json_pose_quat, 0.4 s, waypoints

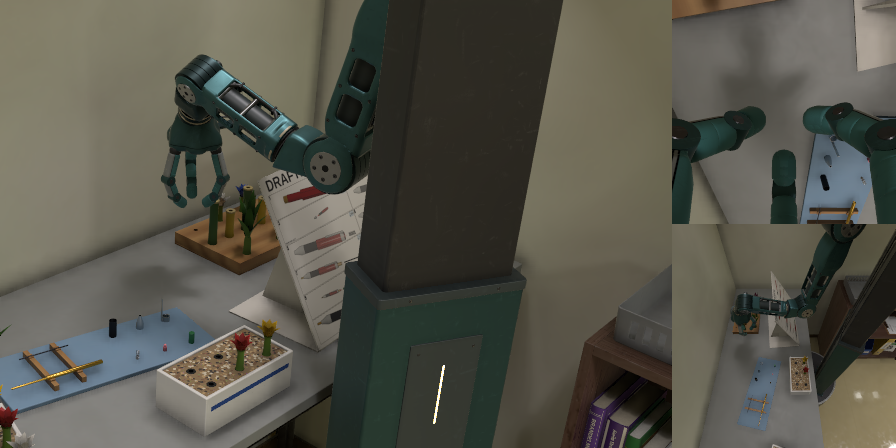R 393 186 175, -4 -1 -100, -98 20 3, 31, tips 0 -24 153, 21 12 152, -20 12 152. Base. Camera -1278 756 988, 80 -41 -43, -41 -91 10
{"arm": {"position": [0.393, 0.186, 0.175], "rotation": [0.019, 0.632, -0.774, -0.006], "gripper": 0.031, "thumb": [0.000, -0.024, 0.153], "index": [0.021, 0.012, 0.152], "middle": [-0.020, 0.012, 0.152]}, "base": [0.000, 0.000, 0.000]}

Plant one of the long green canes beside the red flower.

{"arm": {"position": [0.492, 0.097, 0.159], "rotation": [0.008, 0.448, -0.894, 0.000], "gripper": 0.032, "middle": [-0.021, 0.012, 0.152]}}
